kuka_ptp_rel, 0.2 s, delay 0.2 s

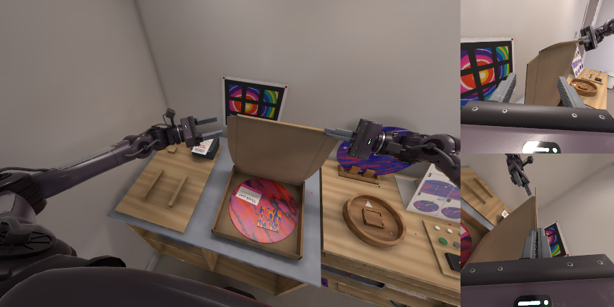R joints 64 45 -67 63 -41 59 -19, 637 -140 1183, 14 99 -8, 49 0 87, 2. L joints 31 63 -51 87 0 40 61, 612 226 1134, 58 -82 1, -82 -58 -1, 70. Torso joints 871. Base. Head 17 49. Camera 131 24 1580, 63 20 -75, 30 -95 0

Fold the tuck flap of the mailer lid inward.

R: PTP_REL {A1 -1.03, A2 -0.21, A3 -2.08, A4 -0.74, A5 6.74, A6 2.71, A7 -10.50}
R: GRIP(0.3)
